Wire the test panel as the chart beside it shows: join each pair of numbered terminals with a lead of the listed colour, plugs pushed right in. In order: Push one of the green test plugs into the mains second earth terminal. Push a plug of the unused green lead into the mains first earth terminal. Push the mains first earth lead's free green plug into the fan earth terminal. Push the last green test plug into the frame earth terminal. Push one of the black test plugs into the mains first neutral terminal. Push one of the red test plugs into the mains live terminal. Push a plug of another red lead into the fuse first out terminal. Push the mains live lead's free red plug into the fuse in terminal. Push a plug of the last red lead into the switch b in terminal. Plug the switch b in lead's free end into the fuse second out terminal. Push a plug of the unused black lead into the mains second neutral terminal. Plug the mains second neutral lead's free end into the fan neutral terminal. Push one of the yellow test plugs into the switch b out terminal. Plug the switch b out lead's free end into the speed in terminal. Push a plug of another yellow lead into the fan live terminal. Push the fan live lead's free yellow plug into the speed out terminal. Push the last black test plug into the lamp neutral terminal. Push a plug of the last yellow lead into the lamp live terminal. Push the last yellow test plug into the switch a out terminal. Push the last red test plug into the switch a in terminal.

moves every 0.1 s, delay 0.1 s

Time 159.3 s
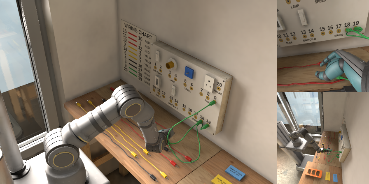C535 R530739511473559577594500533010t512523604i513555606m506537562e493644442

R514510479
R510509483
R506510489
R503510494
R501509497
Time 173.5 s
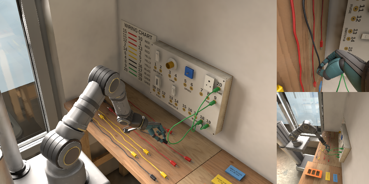C535 R529738500557569455565496576001t513530603i513551604m506537555e473637464

R485492530503477492500t501507498i501494498m500501498
R489492529503476492500
R494491525502475492500
R502487519501474492500
R510483512499474493500
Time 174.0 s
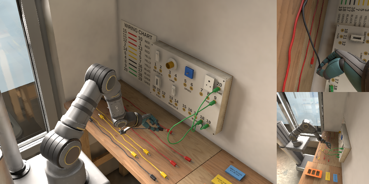C535 R524734513576562480535487593001t513530603i514551604m506538553e470635465

R518478504498474495500t501507498
R524475498497474496500t501509497i501491498
R527473492496474498500t501507498i501493498
R528474487495474499500t501509497i501491497
R525476484493474501500t501511496i501489496
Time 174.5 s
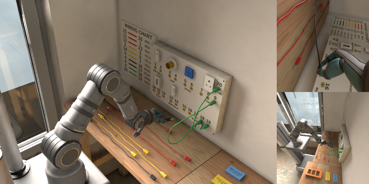C535 R534723516582556515489490599001t513530603i514551605m506538553e474630455

R521479483493475503500t501513495i501488495
R516483482492475505500t501515494i502486494
R513487482492476506500t502516493i503484493
R513492486492477507500i503484494
R514497493493479507500t502516494
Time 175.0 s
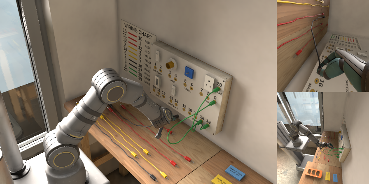C535 R542714509567563538452499588000t513531603i513550604m506538553e479626439

R517503501494483507500t501513495i502487495
R520506509496488505500t501507498i501492498
R520506513t501506498i501493498
R516504512500497501500i501494498
R510502508t501506498
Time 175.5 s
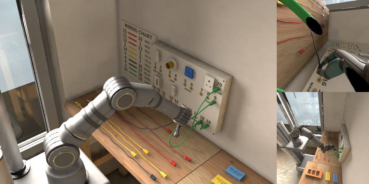C535 R550716511553571546435500576001t513531603i514551605m506538553e487634442

hold
hold
hold
hold
R500501500
R501502500
